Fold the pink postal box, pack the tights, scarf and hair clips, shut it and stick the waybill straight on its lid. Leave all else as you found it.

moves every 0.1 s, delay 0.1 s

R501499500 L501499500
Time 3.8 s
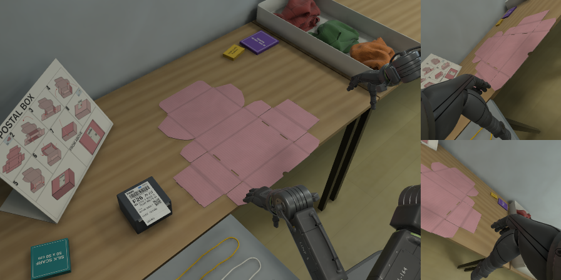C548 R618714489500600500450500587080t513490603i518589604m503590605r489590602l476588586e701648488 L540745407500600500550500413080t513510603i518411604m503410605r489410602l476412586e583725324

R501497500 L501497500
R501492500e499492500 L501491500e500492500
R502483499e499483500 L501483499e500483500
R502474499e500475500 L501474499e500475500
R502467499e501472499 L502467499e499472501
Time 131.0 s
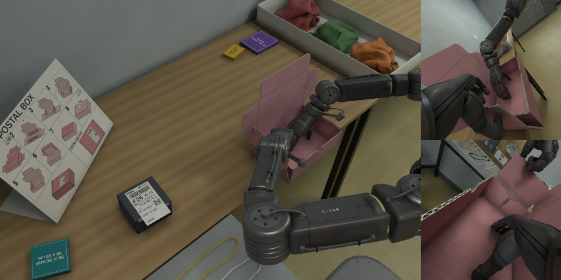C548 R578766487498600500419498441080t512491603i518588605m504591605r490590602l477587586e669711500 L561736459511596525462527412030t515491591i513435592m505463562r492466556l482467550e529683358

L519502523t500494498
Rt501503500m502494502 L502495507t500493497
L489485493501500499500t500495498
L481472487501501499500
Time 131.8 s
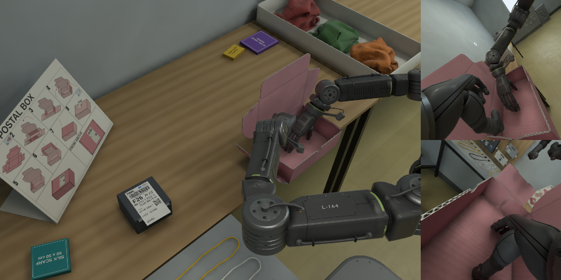C548 R578766487498600499420498441080t513493603i518588605m504591606r490590602l477587586e669711500 L558725461513596526458529414023t515485589i513435592m505464563r492466556l482467550e529680358

Lt499502501
Rt500498500 Lt499502501
Rt500498498m501492501 Lt499501501
Rt500497498 L495501495
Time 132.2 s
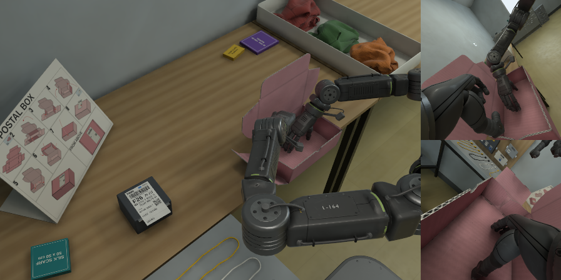C548 R578766487498600499420498441080t513492604i518588605m504590606r490590602l477587586e669711500 L558724460513596526458529414025t514487590i513435592m505464563r492466556l482467550e529680358

L483504483501500500500
Rt500499500 L471507470502500499500
Rt500501501 L463509461
Rt500503501 L460510457502500499500
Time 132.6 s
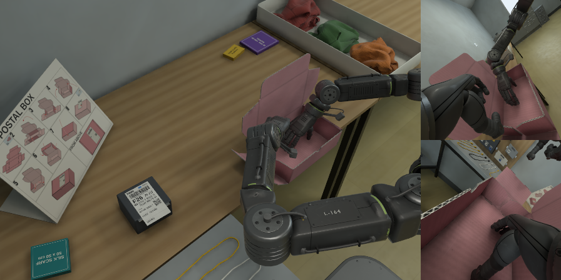C548 R578766487498600499420498440080t513490603i518588605m504590605r490590602l477587586e669711500 L551726453514595528458531415025t514487591i513435592m505464563r492466556l482467550e530682349

Rt501504501m501492502 L459510457502500499500
L459510457
L459510457502500499500
Rt501502500 L459510457
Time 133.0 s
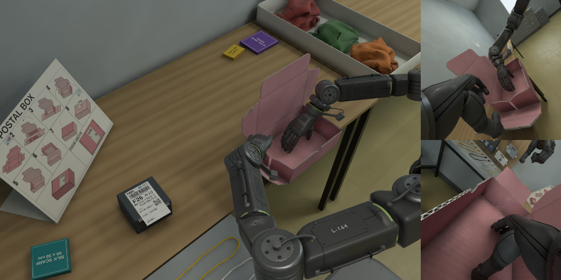C548 R578766487498600499420498440080t513492603i518588605m503590605r490590602l477587586e669711500 L537729439515594530458533415025t514487591i513435592m505464563r492466556l482467550e534683337

L459510457502500499500
L464509462
Rm501491502 L476506474
hold
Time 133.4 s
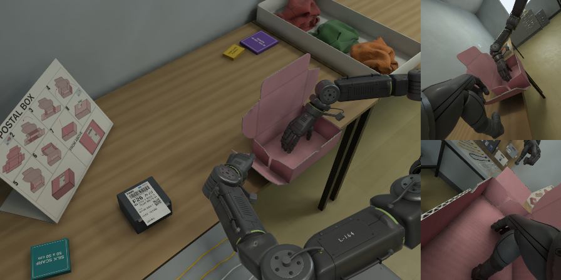C548 R578766487498600500420498440080t513493603i518588605m503590605r490590602l477587586e669711500 L525732427516594532459535416025t514487591i513435592m505464563r492466556l482467550e537682330

hold
Rt500501500
hold
Rm501491503
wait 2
Rt499498500 Li500499501
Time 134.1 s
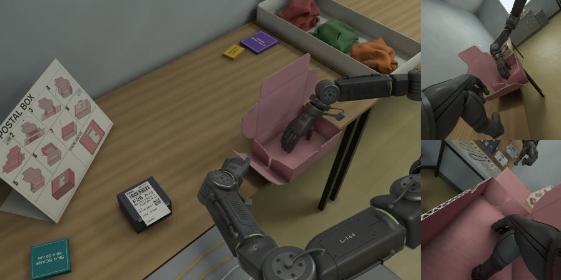C548 R578766487498600499420498440080t513493603i518588605m503590606r490590602l477587586e669711500 L524733425515594531459535416025t514487591i513435592m505464563r492466556l482467550e538682330

Rt499497501m501491502 Lt500504506i500494508m500499509r500501504l501500501
Rt499497501 Lt501511512i502485513m499488529r499499521l501502512
Rt500498500 Lt501519512i502483511m498469539r498477542l499492532
Lt501519506i504487505m499452531r498448540l494465539
Lt499512502m500464514r499449523l493448524
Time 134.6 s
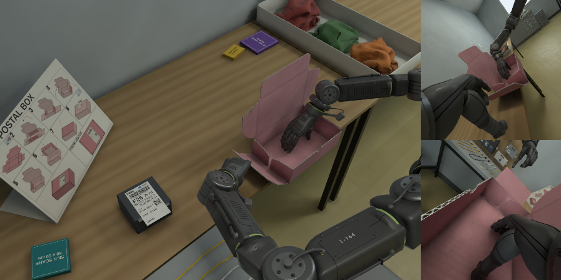C548 R578766487498600499420498440080t513490603i518588605m503590606r490590602l477587586e669711500 L524733425515594531459535416067t515505604i515415605m503435603r490446598l481459583e538682330

Li502496499m500479502r500470505l495458505
Lt498502499i501497499m500489499r500488499l499476494
Lr500493499
Rt500499500 Lt499501500l500494497
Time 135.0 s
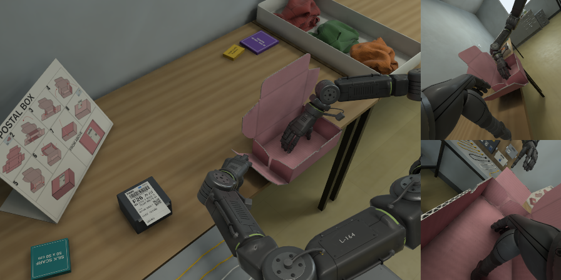C548 R578766487498600499420498440080t513490603i518588605m503590606r490590602l477587586e669711500 L524733425515594531459535416080t513510603i517411604m504411605r490413603l476415587e538682330

hold
Rm501492502
Rm501492501
hold
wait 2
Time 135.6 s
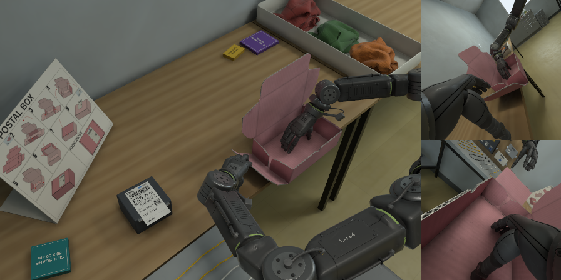C548 R578766487498600499420498440080t513489603i518588605m503590605r490590602l477587586e669711500 L524733425515594531459535416080t512511603i517411604m504410605r490410602l476412586e538682330

hold
hold
hold
hold
Rt500501500m501492502
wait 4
Rm501491503
hold
hold
hold
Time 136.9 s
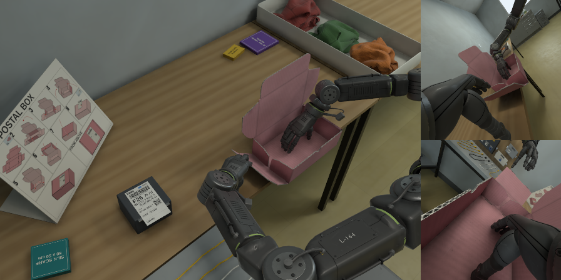C548 R578766487498600499420498440080t512489603i518588605m503590605r490590602l477587586e669711500 L524733425515594531459535416080t512511603i517411604m504410605r490410602l476412586e538682330

hold
hold
hold
hold
Rm501491502
hold
hold
Rm501491501
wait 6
Rt501501500 L494518500499499500500e496501507
Rm501491503 L489537499e494508514
Rt501502500 L488552500499500501500
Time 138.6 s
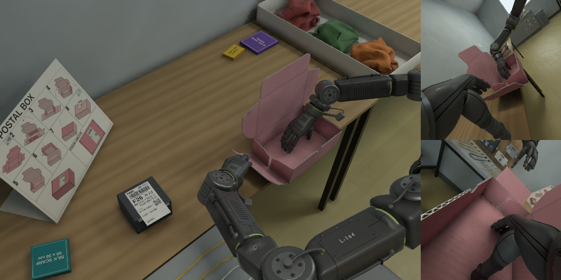C548 R578766487498600499420498440080t513490603i518588605m503590605r490590602l477587586e669711500 L523735425516594531459535416080t512511603i517411604m504410605r490410602l476412586e537682332

L492556503500502500500
L500543509503508499500
Rt499499501 L508527516505513498500
L516508523506515497500
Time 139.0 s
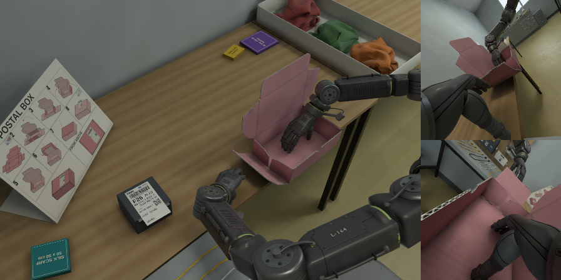C548 R578766487498600499420498440080t513491603i518588605m503590605r490590602l477587586e669711500 L521751427518593532456536418080t512511603i517411604m504410605r490410602l476412586e534689339

Rt499499500 L522494528505515497500
Rt500499500 L528480531504513498500
Rm501492502 L532471533502510499500
L535470536502509499500
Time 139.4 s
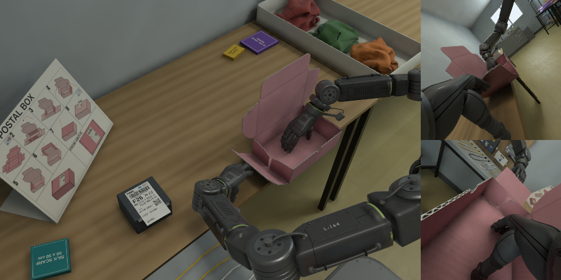C548 R578766487498600499420498440080t513490603i518588605m503589606r490590602l477587586e669711500 L528749436526591533444542428080t512511603i517411604m504410605r490410602l476412586e533692347

L537475538502510499500
Rt500499499m501492501 L539483539502511498500
L539491539502510498500
L538499538502510498500
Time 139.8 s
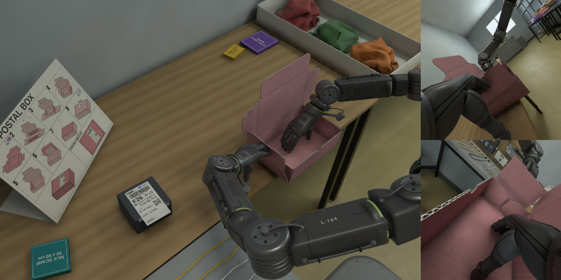C548 R578766487498600499420498440080t513490603i518588605m503590605r490590602l477587586e669711500 L540742448531590531437544436080t512511603i517411604m504410605r490410602l476412586e531693355

L535506535502509498500
L529512529502508498500
Rt500501500 L521517522501507499500
Rt500502501 L515519515500506501500
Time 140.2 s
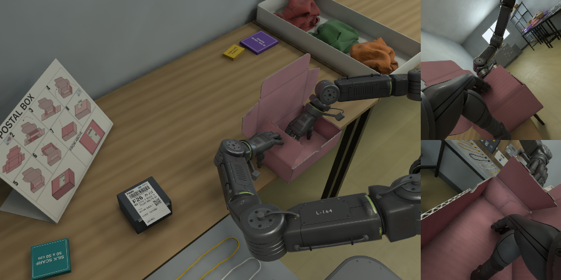C548 R578766487498600499420498440080t513489602i518588605m503590605r490590602l477587586e669711500 L550744458536588530432547443080t512511603i517411604m504413605r490410602l476412586e532698366

Rt500501501m501492503 L510520510499504502500m500497500e503507519
Rt500501501 L506518506498502503500m500497500
L503515503498501503500
Rt500499500 L501510501
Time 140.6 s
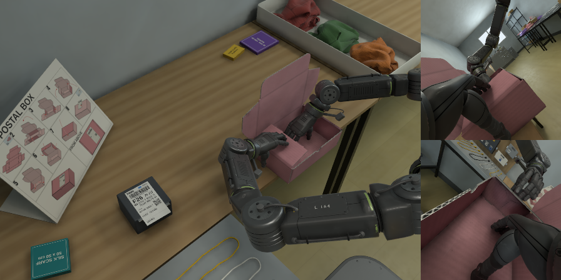C548 R578766487498600499420498440080t513490603i518588605m503590605r490590602l477587586e669711500 L553750462536589528429546446080t512511603i518411604m504409605r490410602l476412586e533700371

hold
hold
Lm499501501
Lm499502501
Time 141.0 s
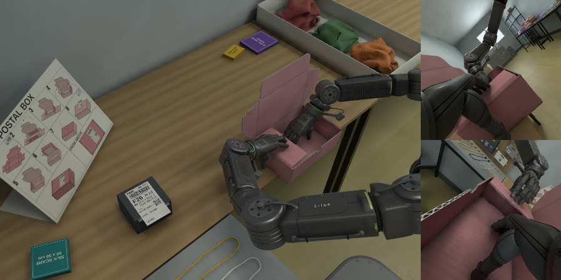C548 R578766487498600499420498440080t513489603i518588605m503590606r490590602l477587586e669711500 L553752462535590527428544446080t512511603i518410604m504408605r490410602l476412586e533700371

Rm501491502 Li500502501
L501500500m500503501
hold
Rm500491502 L504499502t500491501i500505501m500507500r500505500l501503502
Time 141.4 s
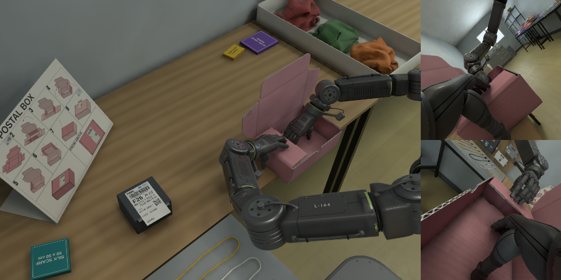C548 R578766487498600499420498440080t513489603i518588605m503590605r490590602l477587586e669711500 L553752462535590527428544446080t512511603i517410604m503409605r490410602l476412586e533700371

Rm500491501 L509496507
L511496509499501501500t500492501i500506501r500504500l500503502
Rm501491501 L509498508t500494500i500507500m500505500r500504500l500503502
L507502506498501502500t500494500i500506500m500505500r500504500l500503502
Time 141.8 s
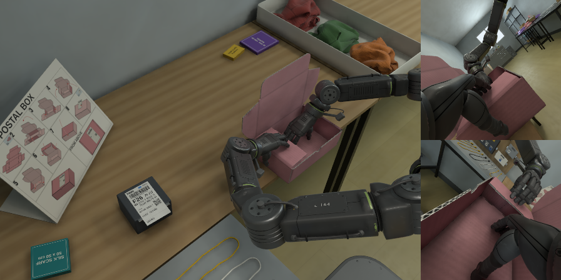C548 R578766487498600499420498440080t513489603i518588605m503590605r490590602l477587586e669711500 L555751463535590526428544446073t512501604i517416605m503415605r490415602l477416588e533700373

L505504504498500503500t500495500i500505500m500505500r500504500l500503502
L504505504498500503500t500494500i500507500m500505500r500504500l500504502
L504506503497501504500t500494500i500506500m500505500r500505500l500504502
Rt501501500m501492502 L504507503497501504500t500494500i500501500m500500501r500505500
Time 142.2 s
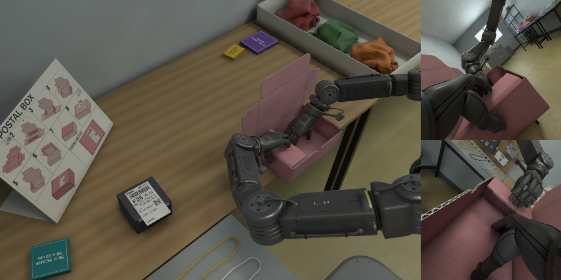C548 R578766487498600499420498440080t513489603i518588605m503590605r490590602l477587586e669711500 L557752465533591525427541446060t513495604i518423605m503421605r490421602l476420590e533700374

L504509503497501504500t500491500i500505501m500501500r500507500l500506502
Rm501492503 L504510503497501504500
L503510502497501504500
L502511501497501504500i500502500
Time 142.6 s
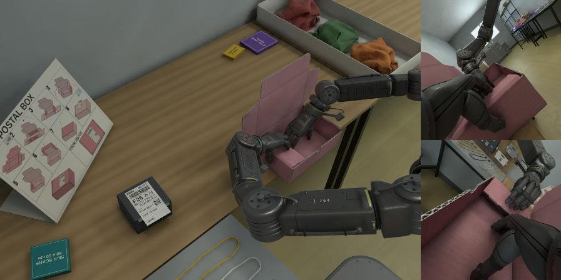C548 R578766487498600499420498440080t513489603i518588605m503589605r490590602l477587586e669711500 L557754465529593521424536445057t513494604i518427606m503423605r490428602l476426592e533699376

L501512500498501504500t500491500
Rt499500500 L501512500498501504500
L500511499497501504500
L500510499497501504500t500494500e500497506
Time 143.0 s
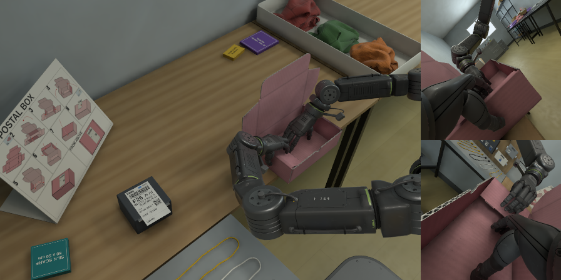C548 R578766487498600499420498440080t513490603i518588605m503590605r490590602l477587586e669711500 L556757465525595518422531445054t513491604i518427605m503423605r490428602l476427592e533699377

L500510498i500502500
L500509498498501503500t500494500i500505500m500503500r500503500l501503500
L499509498498501503500
Rm502492502 L499507498498501503500t500494499i500505500m500504500r500503500l500503499
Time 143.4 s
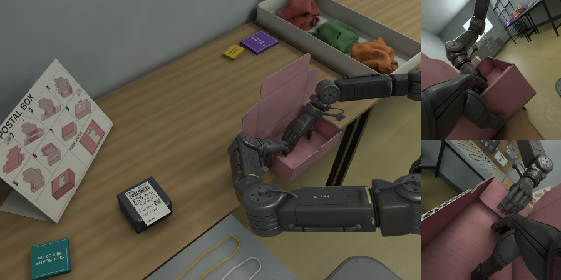C548 R578766487498600499420498440080t512490603i518588605m503590606r490590602l477587586e669711500 L556760464522596515421526445049t513488604i518429605m503424605r490430602l477429592e533699379

L499506498498500503500t500493499i500506500m500504500r500503500
L499505497498500503500t500492499i500507500m500504500l500502500
Rt500500499m501492501 L498503497498501503500t500492499i500508500m500504500r500503500l500502500
L498502497498501503500t501491499i500508499m500504500r500503500l500503500
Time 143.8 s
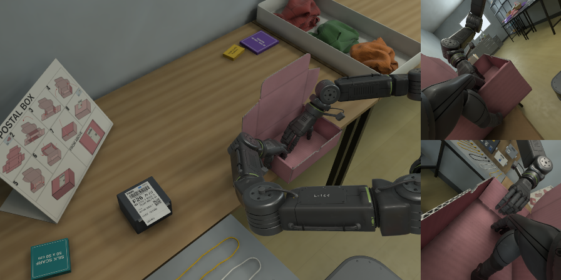C548 R578766487498600499420498440080t513490603i518588605m504590605r490590602l477587586e669711500 L555762463519597513420523445039t512483604i518433605m503429605r490433602l477431592e533698379

Rt501500499 L498501497498501502500t501490499i500508499m500504500r500504500l500504500
Rt501501501m501491502 L499501497498501502500t501490499i500509499m500504500
Rt500500501 L499500497498501503500t501489498i500510499m500505500r500504500l500503500
L499500497t502489497i500511498m500505499r500504500l500504500
